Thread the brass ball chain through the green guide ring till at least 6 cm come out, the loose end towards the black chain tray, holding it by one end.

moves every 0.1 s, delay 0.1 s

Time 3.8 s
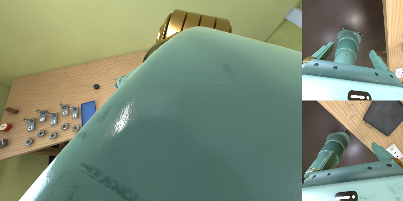C562 R469668333501600500531499595110e527578357 L432671260501600500532499595110e459611193 E428562

hold
E510495
E535482
E568465
E596450
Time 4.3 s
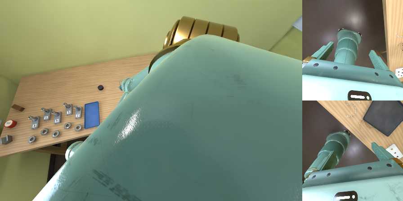C560 R474668334501600500536499593110e533578355 L433671262501600500537499593110e457612195 E435558

E609444
E604447
E579459
hold
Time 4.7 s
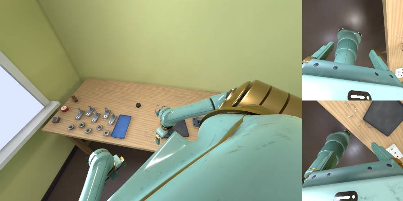C548 R523673328501600500570499572110e585583325 L457676278501600500570499571110e452616207 E460545

hold
hold
hold
hold
